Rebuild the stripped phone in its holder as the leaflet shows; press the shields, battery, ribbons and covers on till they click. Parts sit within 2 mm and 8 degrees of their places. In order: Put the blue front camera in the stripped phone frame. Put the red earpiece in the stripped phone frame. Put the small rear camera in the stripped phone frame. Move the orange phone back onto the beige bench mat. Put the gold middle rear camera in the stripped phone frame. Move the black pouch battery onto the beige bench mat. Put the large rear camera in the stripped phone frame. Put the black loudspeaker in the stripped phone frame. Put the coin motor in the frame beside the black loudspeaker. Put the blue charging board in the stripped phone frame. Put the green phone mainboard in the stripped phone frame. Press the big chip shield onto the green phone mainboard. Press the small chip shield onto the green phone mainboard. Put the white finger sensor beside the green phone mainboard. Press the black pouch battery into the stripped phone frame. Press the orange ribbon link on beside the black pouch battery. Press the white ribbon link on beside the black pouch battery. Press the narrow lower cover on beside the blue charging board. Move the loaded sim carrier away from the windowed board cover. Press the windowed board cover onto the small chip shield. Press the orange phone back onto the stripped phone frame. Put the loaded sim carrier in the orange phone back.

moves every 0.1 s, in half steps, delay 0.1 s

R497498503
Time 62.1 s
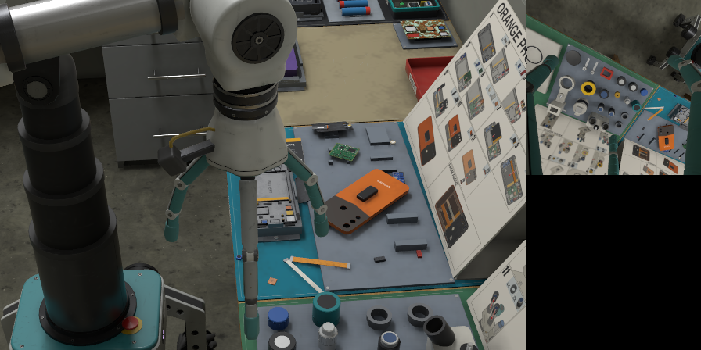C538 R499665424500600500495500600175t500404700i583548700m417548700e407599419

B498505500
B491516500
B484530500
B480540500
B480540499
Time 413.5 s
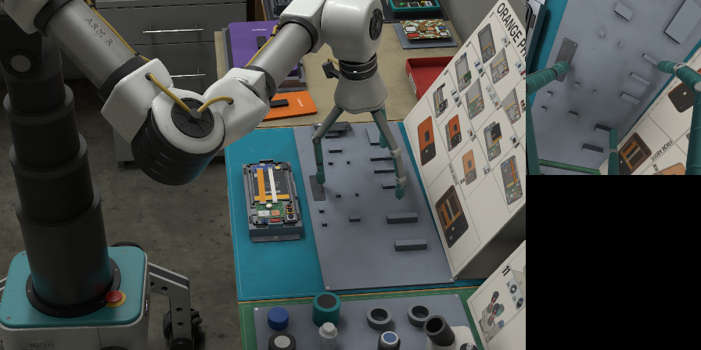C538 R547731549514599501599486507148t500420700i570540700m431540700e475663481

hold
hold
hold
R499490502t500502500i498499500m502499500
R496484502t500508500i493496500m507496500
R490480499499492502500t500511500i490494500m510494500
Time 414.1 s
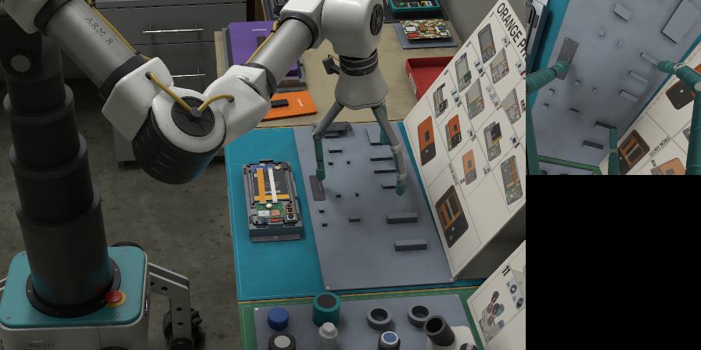C538 R548730549514599501599486507147t500420700i569540700m431540699e475663481

R483480496496482502500t500511500i490494500m510494500
R477484493495468503500t500511500i490494500m510494500
R471490494495458503500t500511500i490494500m511494500
R470494492495452503500t500511500i490494500m511494500
R471496494495450503500t500511500i490494500m511494500
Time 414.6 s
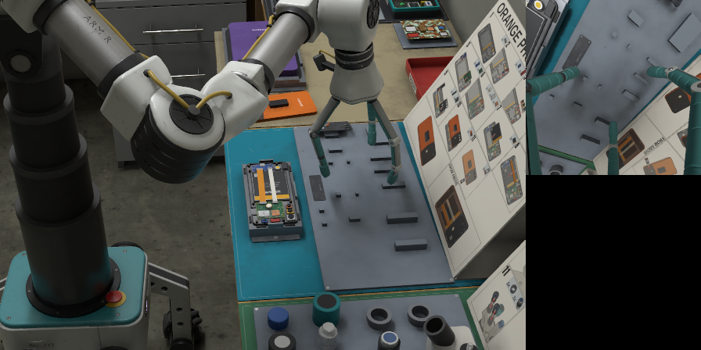C538 R544727547513599501597487522110t500438700i553531700m447531699e475661478

R472498492493450505500t500512500i490494500m510494500
R474498493493450505500t500512500i490494500m510494500
R476498495493450505500t500512500i490494500m510494500
R476496495496450505500t500512500i489494500m510494500
R476498495496450505500t500512500i489494500m510494500
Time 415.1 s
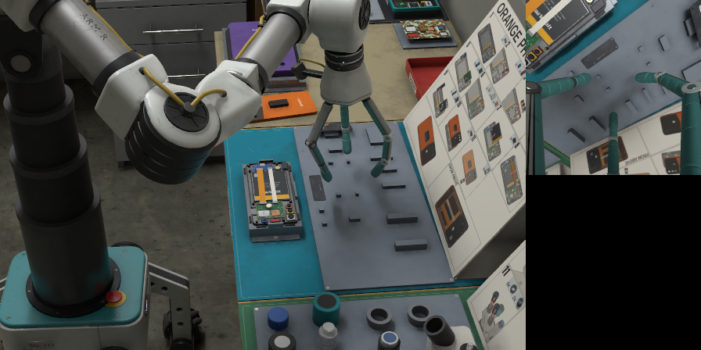C538 R539727546510600501583491555072t500457700i538521700m464521699e474658474

R478498495496448505500t500513500i489494500m510494500
R478498495496448505500t500513500i489494500m510494500e499478483
R478498495496448505500t500512500i489494500m510494500
R478498495496450505500t500504499i495497499m505497499
R476500495496446505500t500513496i484491495m516491495
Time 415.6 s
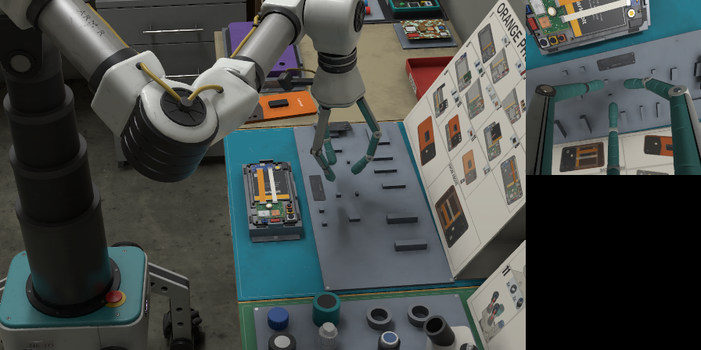C538 R534727544506600501558496581033t500478700i520512700m480512699e474654471

R470510492498432506500t500501500i498499500m502499500
R464518490496416507500t500508498i491495497m509495497
R467532490496414507500t500495502i506503503m495503503
R476540495498424506500i504502502m496502502
R486534498499450504500
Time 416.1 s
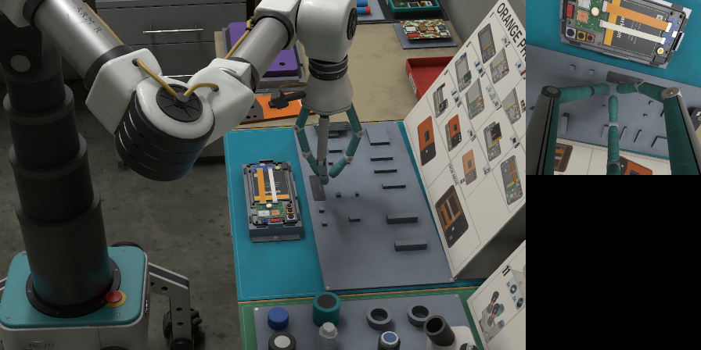C538 R528730542502600500513499599012t500487698i510506697m490506697e472652469

hold
hold
hold
hold
hold
R499500502
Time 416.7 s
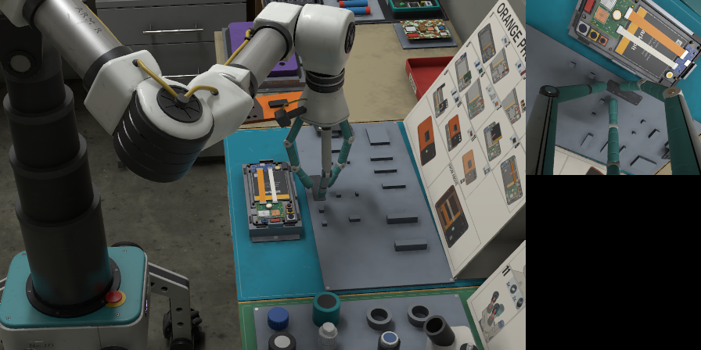C538 R527734542500600500491500600023t500482699i515509700m484509699e472652469

R499504504
R499508504
R499510504
R497510503500498500500
R499510502
R499508502
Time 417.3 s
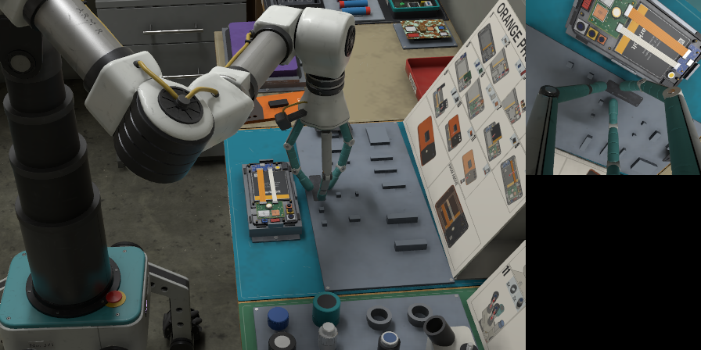C538 R527736542500600500491500600023t500482699i515509700m484509699e472653469

R499508502
R499508502
R499498502
hold
hold
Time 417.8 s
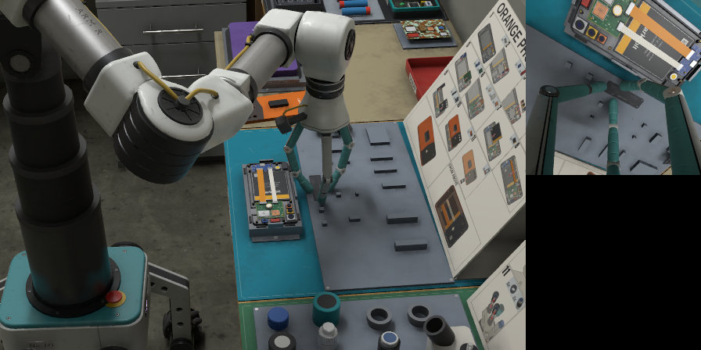C538 R527737542500600500490500600023t500482699i516509699m484509699e472654469

Ri500501500m499501500
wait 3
R496498502t500505500i496498500m504498500
hold
Rt500505500i496497500m504498500
Rt500505500i496497500m504498500
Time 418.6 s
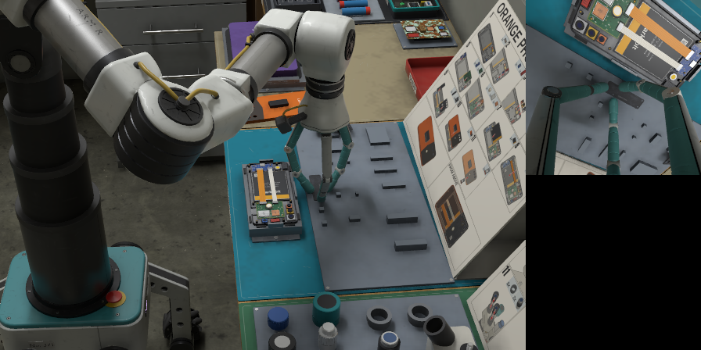C538 R527737542500600500490500600017t500486699i513508699m487508699e472654469

R499500502t500505500i500499500m500499500
Rt500501499i498499499m502499499
Rt500503498i493496497m507496497
Rt500503498i492496497m508496497
hold
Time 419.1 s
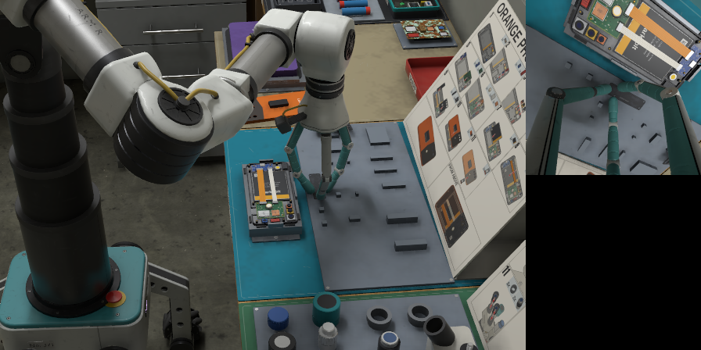C538 R527737542500600500490500600013t500490699i513506699m487507699e472654469

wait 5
R499498502
R499496502
R499492502
R499486502
R495470503
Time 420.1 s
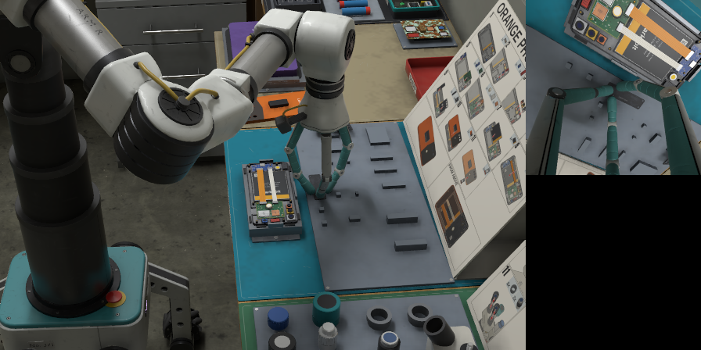C538 R527737542500600500490500600010t500493697i513504699m487505699e472654469

R491454508500492500500
R480448517500462500500
R469450526500426500500
R463464531500400500500
R460476531500388500500
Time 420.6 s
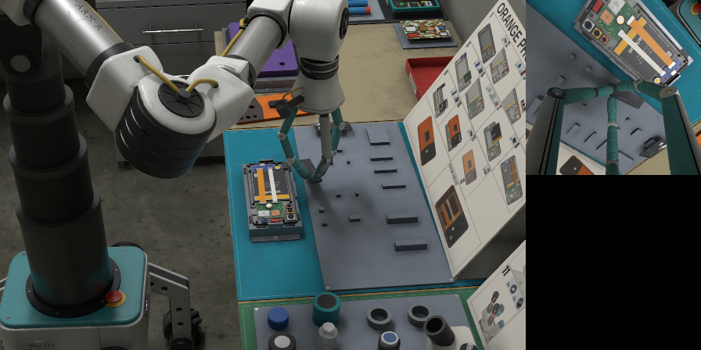C538 R524729545500600500467500594010t500493697i513504699m487505699e473650468

R460488531500384500500
R458494533500382500500
R460496534500382500500
R460498534500386500500
R461508533500398500500e512488505
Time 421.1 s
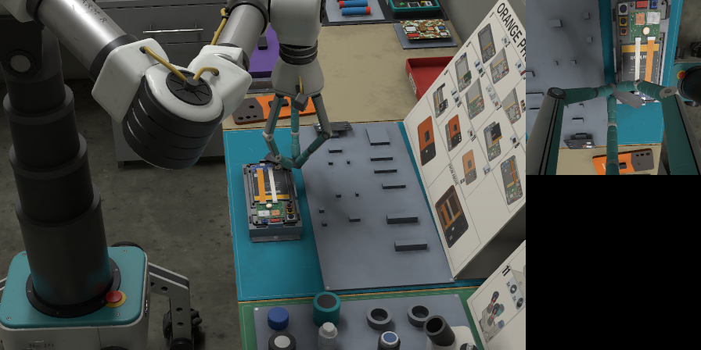C538 R516727551500600500408500540010t500493697i513504699m487505699e475647469

R465514528500414500500
R475514520500444500500
R487508512500470500500
hold
hold
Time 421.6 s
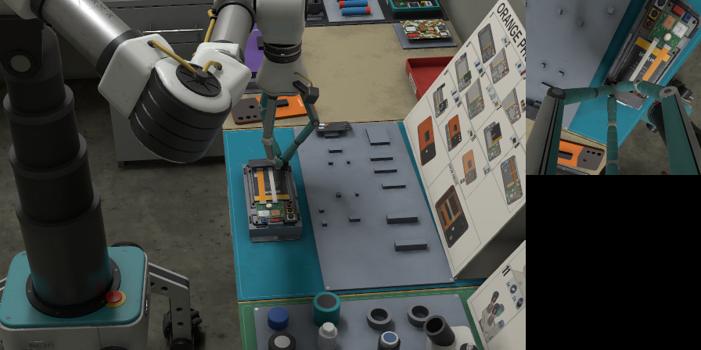C538 R510729555500600500400500494010t500493697i513504699m487505699e478646471

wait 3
R499500502500500500500
hold
R497504503
R497504503
R496504502
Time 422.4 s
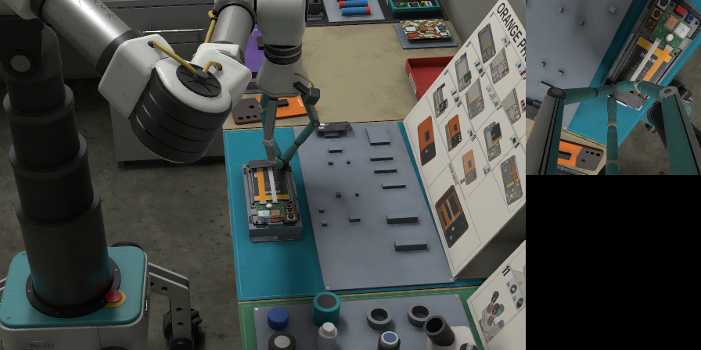C538 R511730555500600500400500493010t500493697i513504699m487505699e478647471

R497504500
hold
R499502502
hold
hold
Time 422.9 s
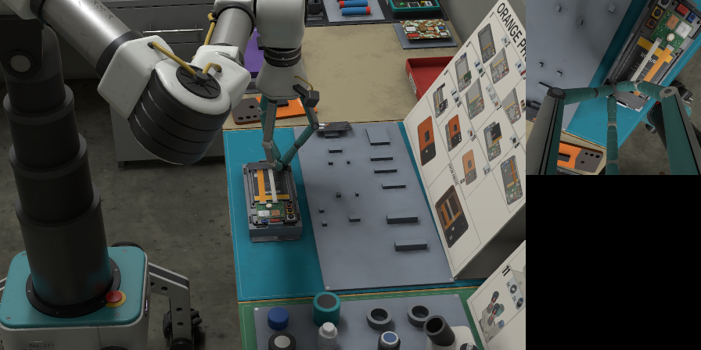C538 R510731555500600500400500493010t500493697i512505699m487505699e477647471

hold
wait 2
Rt500499500i493499498m507499498
Rt500495501i497501499m503501499
Rt500492502i501503500m500503500
Rt500492502i502504501m499503501
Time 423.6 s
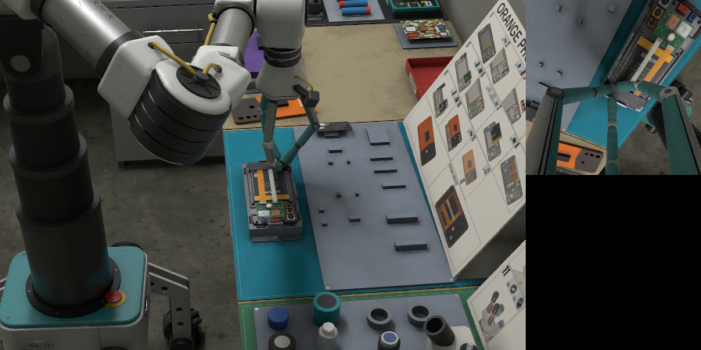C538 R510731555500600500400500493012t500490698i513505699m487506699e477647471

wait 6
R499496502
R499494502
R499490502
R499486502
R499486502
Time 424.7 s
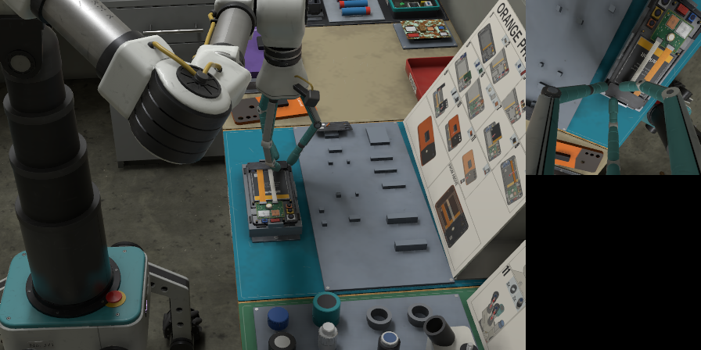C538 R510731555500600500400500493020t500484700i514508700m486508700e477647471

hold
hold
hold
Rt500501500i499499500m501499500
R493498502t500505500i495497500m505497500
R489498501500500497500
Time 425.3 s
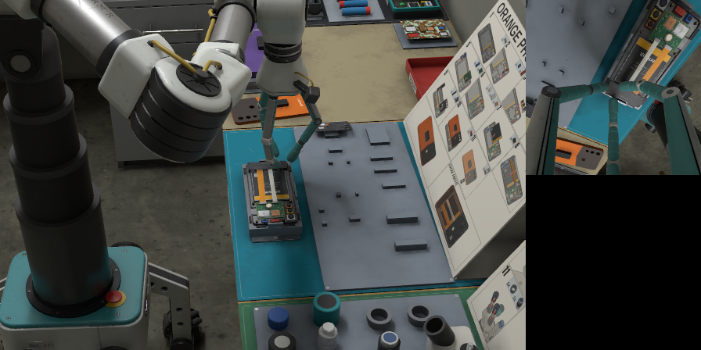C538 R511729555500600500400500493020t500484700i514508700m486508700e478646471

R483500501500500494500t500505500i495497500m505497500
R483498501501500493500t500505500i495497500m505497500
R482498503501500493500t500505500i495497500m505497500
R483500501500500494500t500505500i495497500m505497500
R480500501500500494500t500505500i496498500
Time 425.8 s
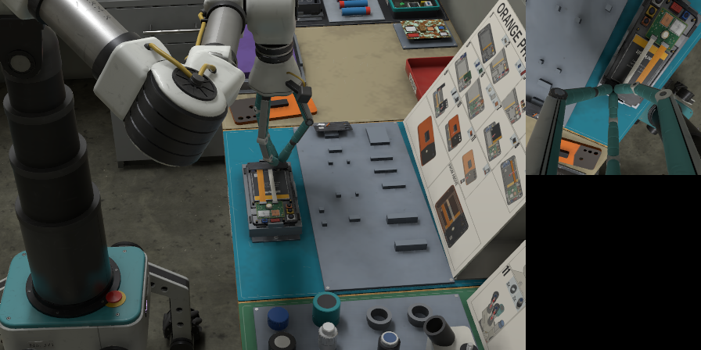C538 R508729555503600501400503493001t500492700i506504700m494503700e476647469

R480500501500500494500t500505498i493496497m507496497
R483498501500500494500t500506497i492495496m509495496
R489498501t500506498
hold
R496502502
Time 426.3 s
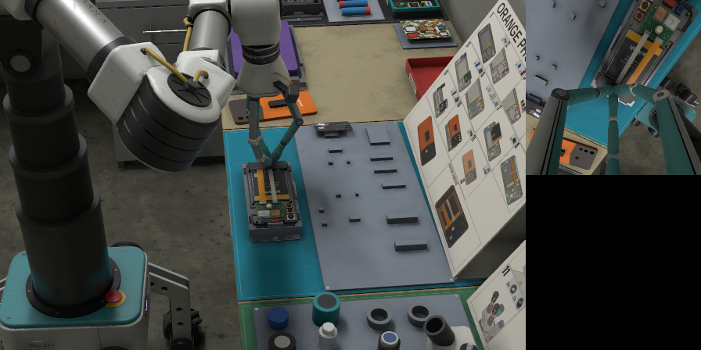C538 R505729555507600500400507493000t500494699i505503700m495503700e474648468

R497504503
R497506503
R499506502
hold
R497504500
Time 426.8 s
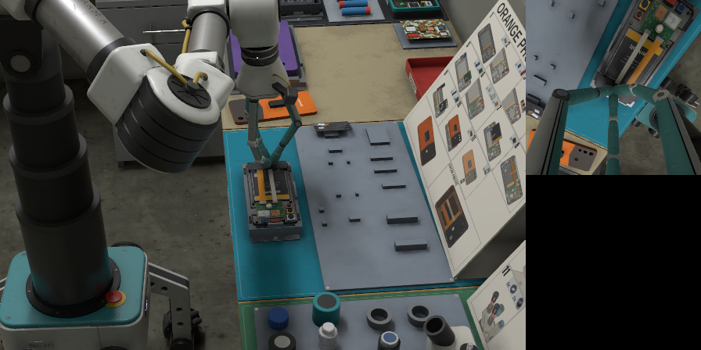C538 R505730555507600500400507493000t500495700i505503700m495503700e474649468

R499498502
Rt500505498m508496497
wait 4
R497500500
R497504500m507496497
R497510500i493496497
R499514502t500505498
R499516502500500500500
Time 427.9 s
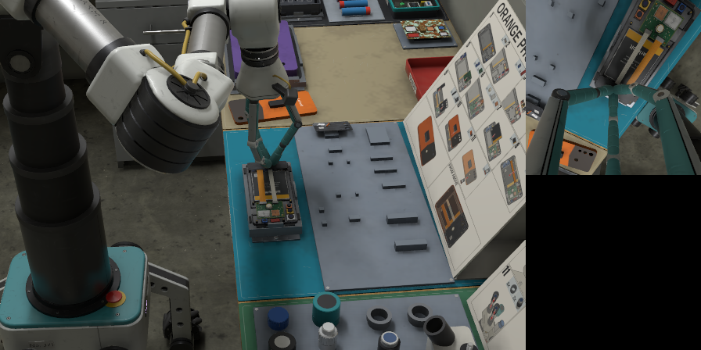C538 R505731555507600500400507493000t500494700i505502700m495502700e474649468

R499516502m507497498
R497516500
hold
Rt500504498
hold
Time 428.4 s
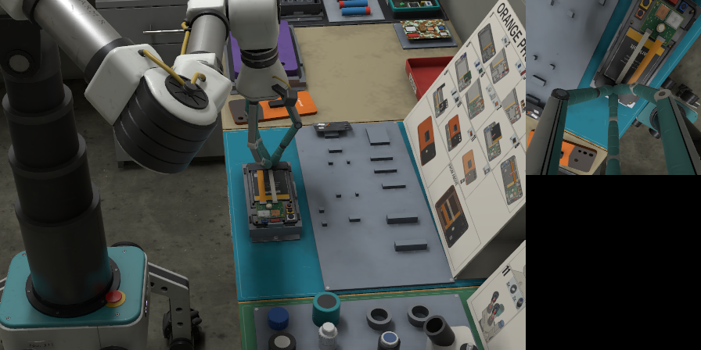C538 R505731555507600501401507493000t500494699i505502699m496502699e474649468

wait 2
R497510500i494497499m506498499
R497506500t500500499i499499499m501501499
R497500500t500493500i506504500m494505500
R499492502t500490501i510506501m490507501
R500476506t500492501m489508502
R507464517498502499500i508505501
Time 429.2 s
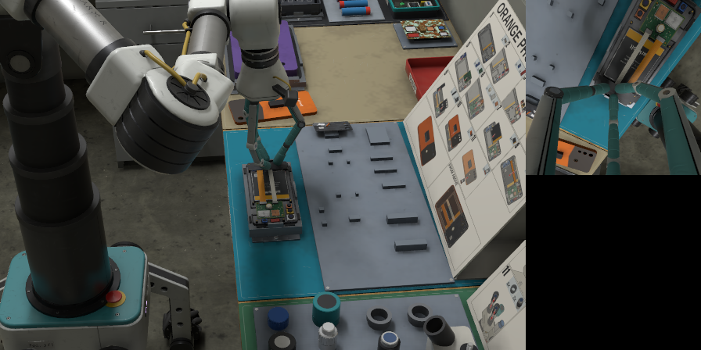C538 R505731555507600501400507493014t500485700i512506699m489507699e474649468

R528466548493510499500i502501500m498501500
R550476580487518500500i499500500m501499500
R571488611480528501500
R580494627475536502500
R584496638472540499500t500501500i499500500m501499500
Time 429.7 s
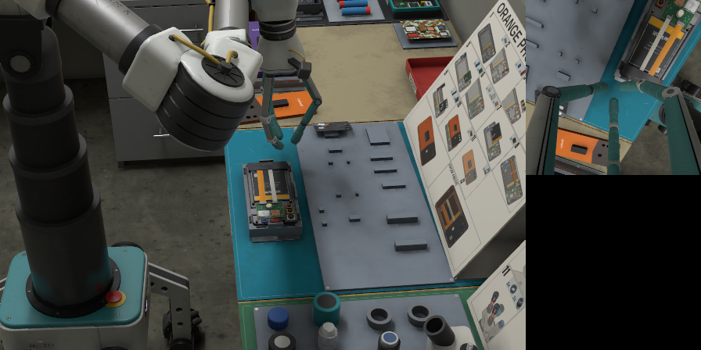C538 R514726567506600493400506503020t500484700i514508700m486509700e484650481

R581500639470542498500e580486707
R576512629473538495500e563472697
R569526610476532495500e538478676
R547540575482522493500e515498627
R527546542490514494500
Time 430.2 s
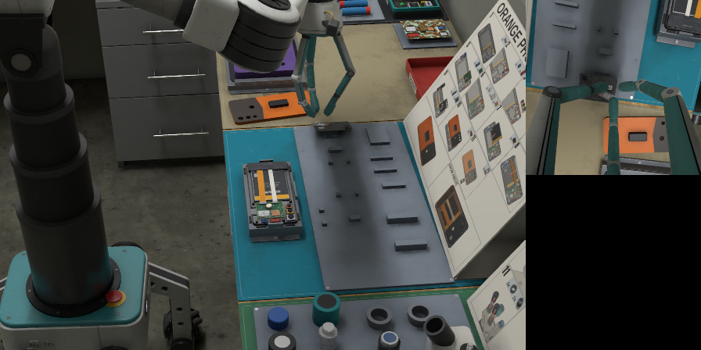C538 R530729592502596472405510528019t500484700i514508700m487508700e500648522

R510536516
hold
R499506502
R499500502500500500500
hold
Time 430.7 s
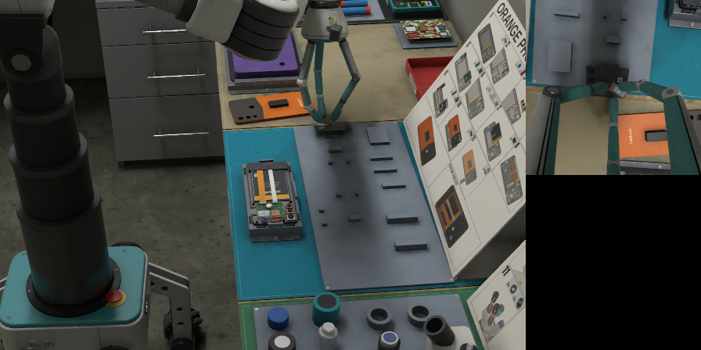C538 R532734595503595469406513532019t500484700i514508700m487508700e500650532

hold
hold
R498504499500498500500
R500508497
R498510496
R500508497
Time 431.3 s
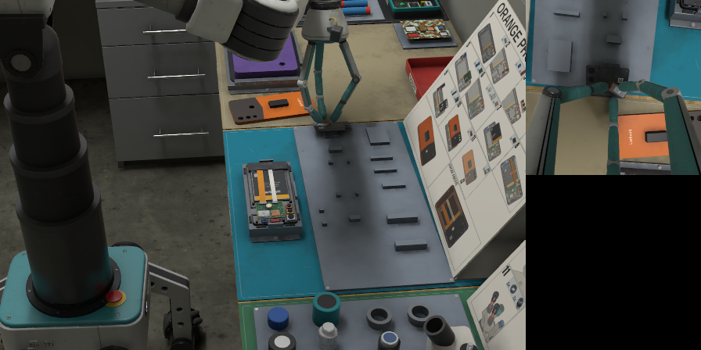C538 R532735595503595469406513531019t500484700i514508700m487508700e500650532

R498506499
hold
hold
hold
Rt500502500i498499500m502498500
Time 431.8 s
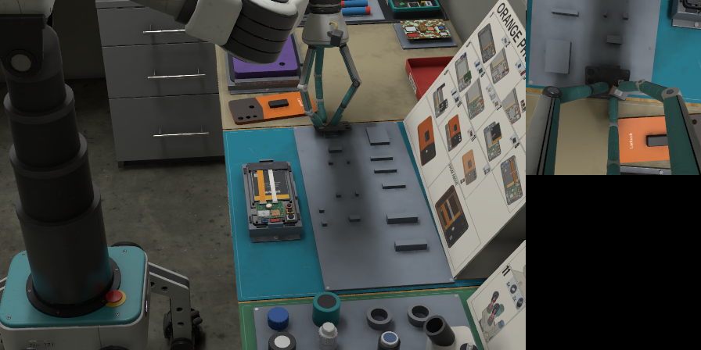C538 R532737594503595469406513531019t500484700i514508700m487508700e499651532

Rt500506500i496497500m505497500
Ri496497500
Rt500506500i495497500m505497500
Rt500506500i499500500m501499500
R500500500t500506500
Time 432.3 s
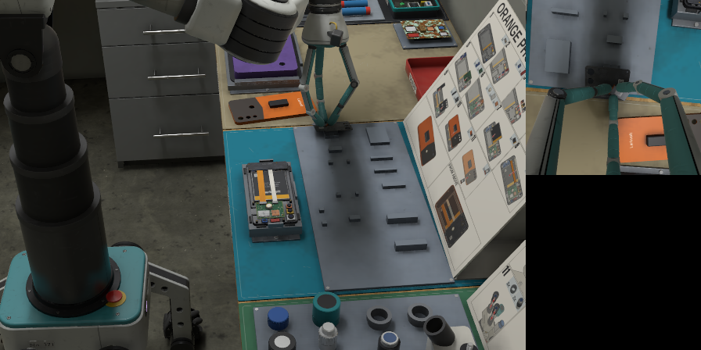C538 R532737594503595469406513531008t500492700i511505700m490506700e499651532

Rt500502499i496498498m504498498
Rt500504497i490495496m509495496
R497500500t500505497i489494496m511494496
hold
hold
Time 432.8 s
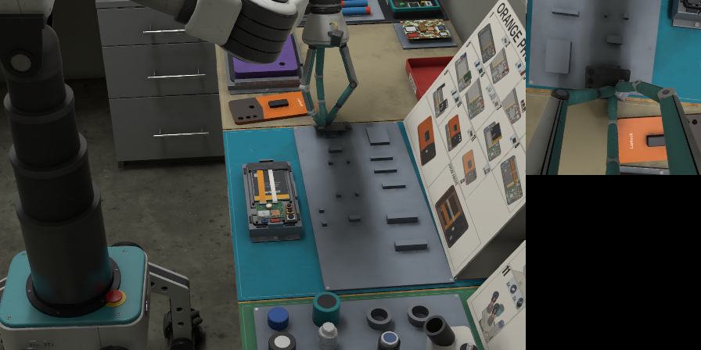C538 R533737594503595469406513531004t500497698i511504699m490504700e499651532

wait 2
R499498502
R499494502
R499492504
R499488504
R498486506
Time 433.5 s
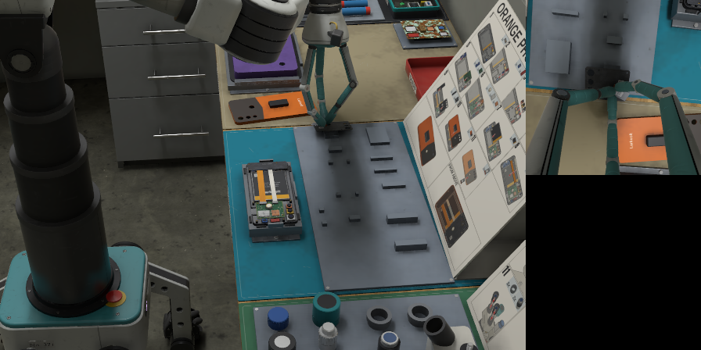C538 R532736594503595469406513531003t500497698i511503699m490504700e499651532

R498486506
R498486506
hold
hold
R497496503
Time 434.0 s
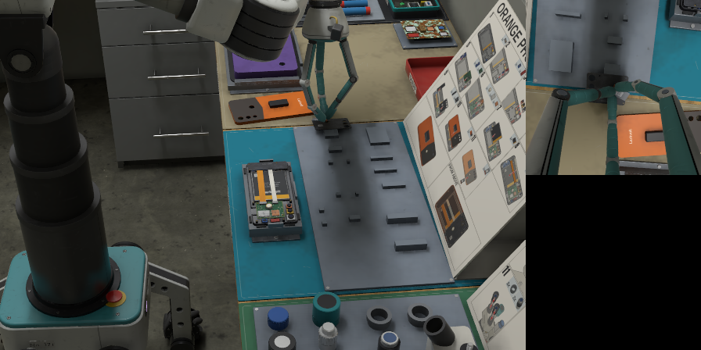C538 R533734595503595469406513531003t500497698i511503699m490504700e500650532

hold
hold
R497482497
R498466487502500501500
R494460455507500501500
R493466420513500500500
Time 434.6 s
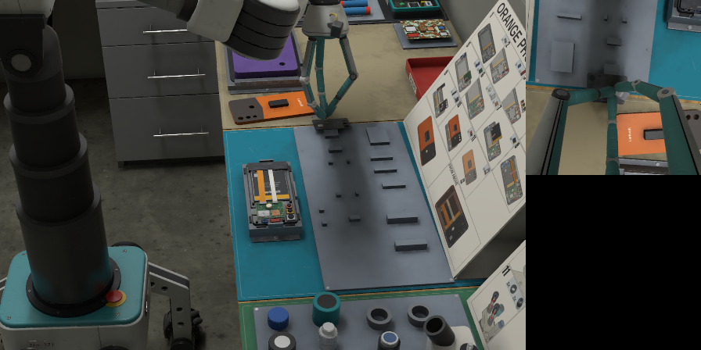C538 R532732594503595469406513531003t500497698i511503699m490504700e500649531

R488478382520502501500
R488486360526502501500
R486494348530504502500
R484498347531504503500
R485510358529504504500e418484332
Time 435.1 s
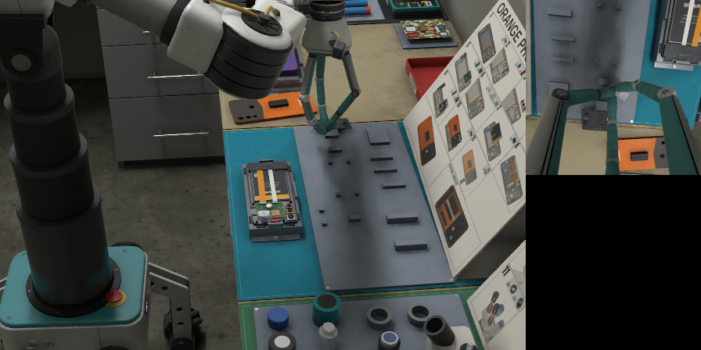C538 R531728573502599483406508533003t500497698i511503699m490504700e495647500

R487522380524502502500
R491536418517502502500
R495540454
R497532482506500500500
hold
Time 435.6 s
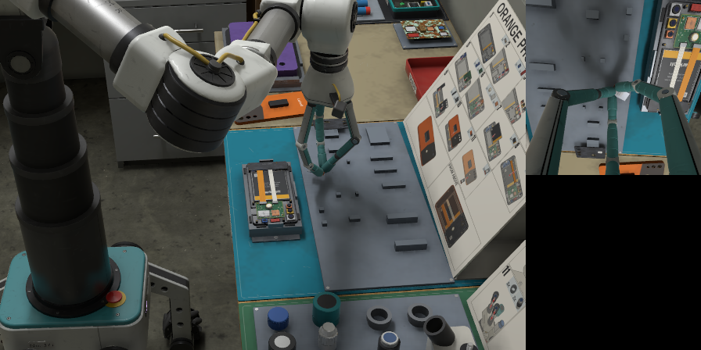C538 R529733551500600499407500536003t500497698i511503699m490504700e481646475

hold
hold
hold
hold
R497502500
R499506502
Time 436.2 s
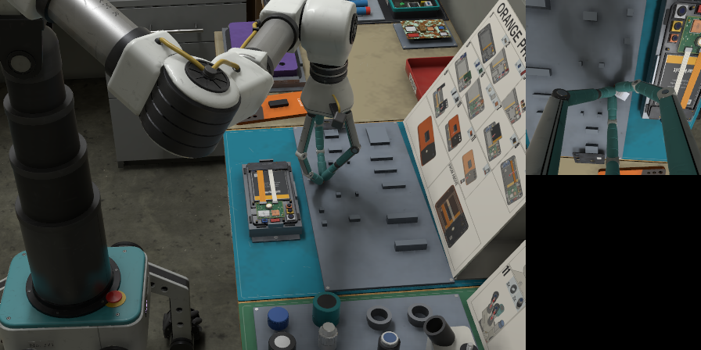C538 R529735550500600500407500536003t500497698i511503699m490504700e480647474

R499510502
R497510503
R497508503
R497506503
R499498502
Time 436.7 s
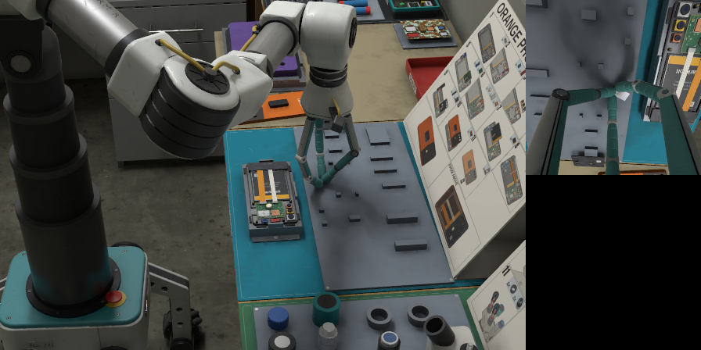C538 R529737550500600500407500536003t500497698i511503699m490503700e480648474

hold
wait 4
Rt500502499
Rt500498500i493499498m507498498
Rt500492501i498502499m501502499
Rt500489502i501504500m498504500
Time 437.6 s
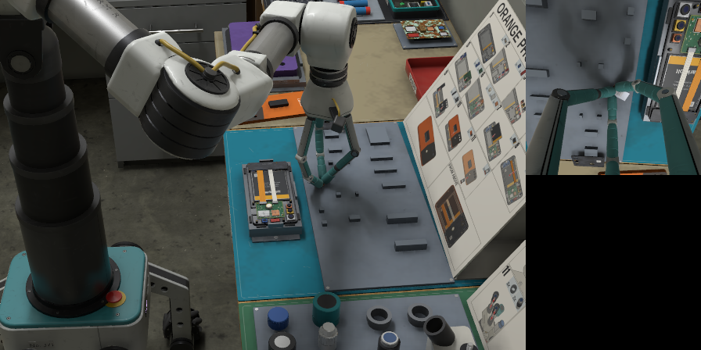C538 R529737550500600500407500535003t500497698i511503699m490503700e480648474

Ri501504500
Ri502503500m498502500
Ri501501500
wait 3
R497496503
R497494503
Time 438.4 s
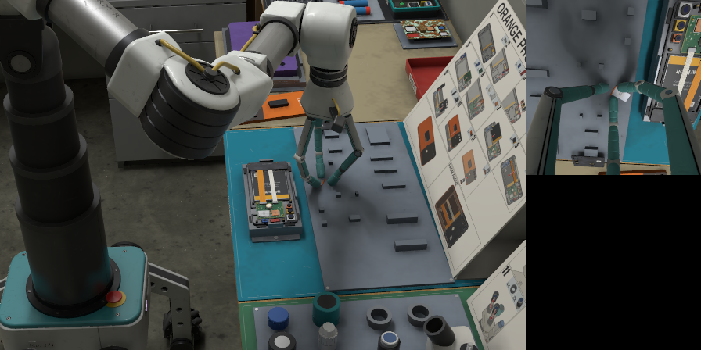C538 R529737550500600500407500536015t500486700i512507699m488507699e480648474

R499492502
R499488502
R497484500
R497472500
R497466500
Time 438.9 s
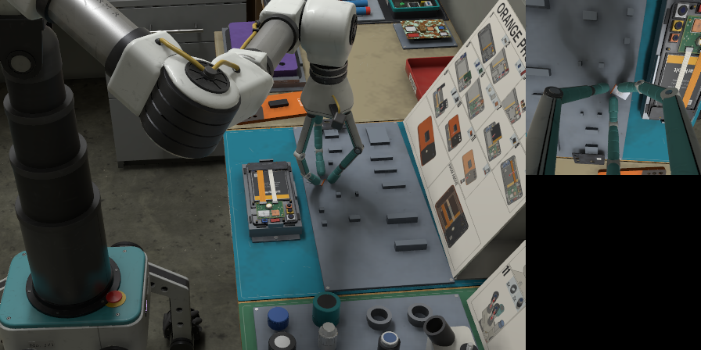C538 R529735550500600500407500535015t500486700i512507699m488507699e480647474

R499472502
hold
hold
hold
R499482502t500499500i501500500m499500500
R500466506500502500500t500493500i506503500m494503500
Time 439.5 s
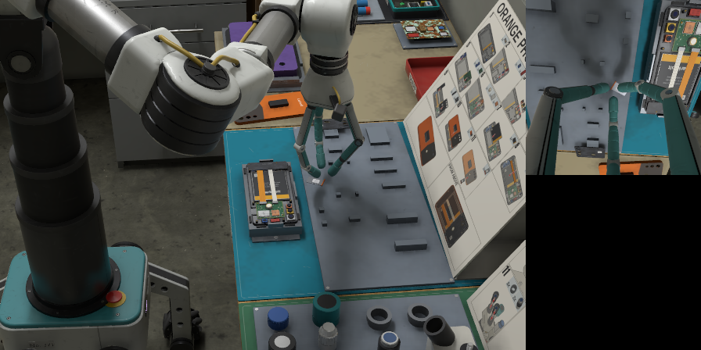C538 R529732550500600500407500535015t500486700i512507699m488507699e480646473

R505448515498516499500t500488500i511506500m490506500
R513438527498534499500t500484500i514508500m486508500
R520444541500558497500t500483500i515509500m485509500
R526458549501574496500t500483500i515509500m485509500
R527474552503586497500t500483500i515509500m485509500
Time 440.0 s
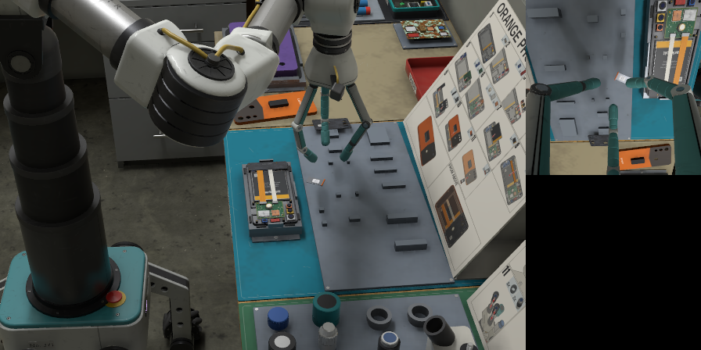C538 R531723554501600500413501550051t500468700i527516699m473516700e483643475

R527486552503590497500t500484500i515509500m485509500
R525492548504592495500t500484500i515509500m485509500
R523496547504592495500t500484500i515509500m485509500
R522498545504592495500t500483500i515508500m485508500e513520537
R522498542504592495500t500483500i515508500m485508500
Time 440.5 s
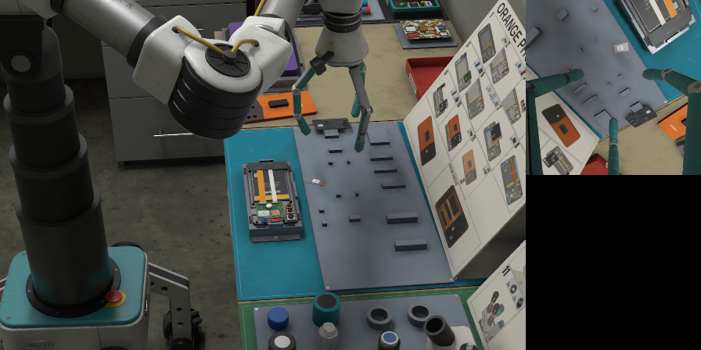C538 R537720564504600501465501594112t500437700i554532700m446531700e488649486

R522498542505592494500t500485500i513507500m487507500
R520498544507592495500
R520498541507594495500
R522498542508592497500
R522496542510592495500
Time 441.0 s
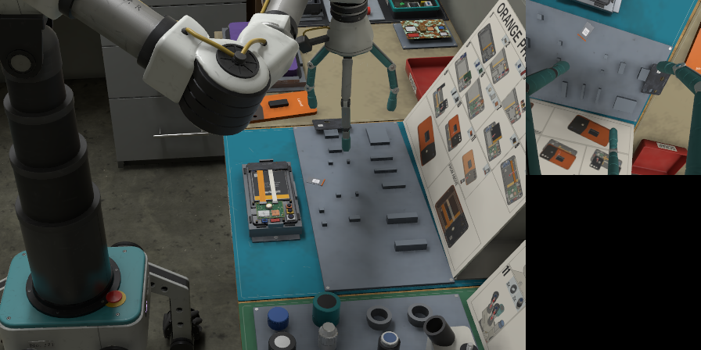C538 R542720572507600501522498597146t500420700i569540700m431540700e490653493

R522498542510592495500
R522498545510592495500
R525498548510592495500
R527500552510592495500e506524558
R530504555511590496500e507522562
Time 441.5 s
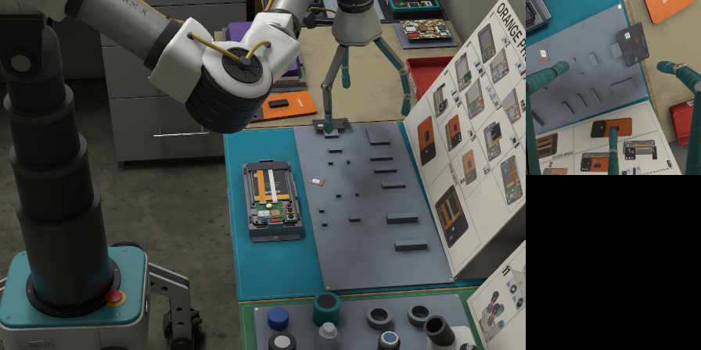C538 R547720581511599502577491563147t500420700i569540700m431540700e490659503

R533520563511580496500
R535538567508566497500
R527552555505544497500
R517554533
R507540514
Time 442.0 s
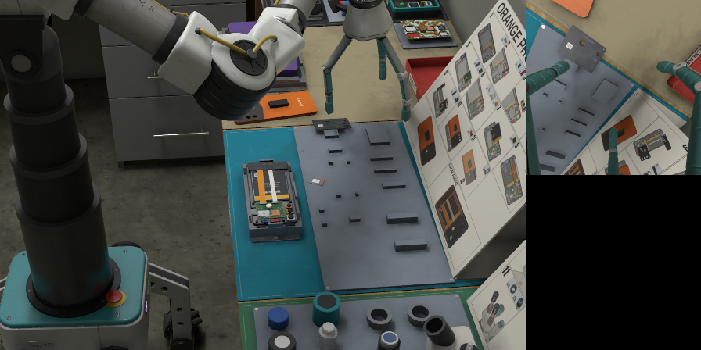C538 R554725593513599501598487515147t500420700i569540700m431540700e491664518

hold
R500506503
hold
R499498502500500500500
hold
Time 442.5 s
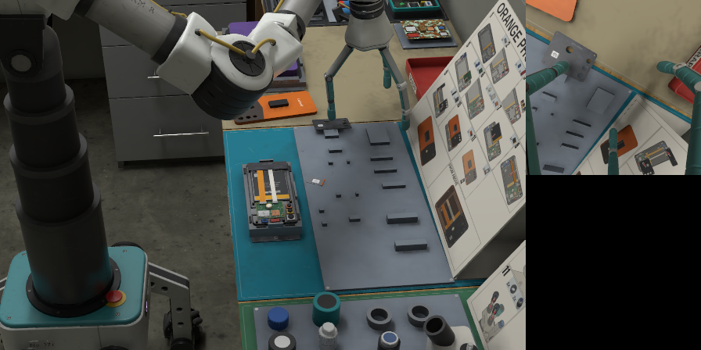C538 R555730594514599502598486511147t500420700i569540700m431540700e490666520

R497500500
R496504499
R496510499
R496512499
R497512500
R499512502
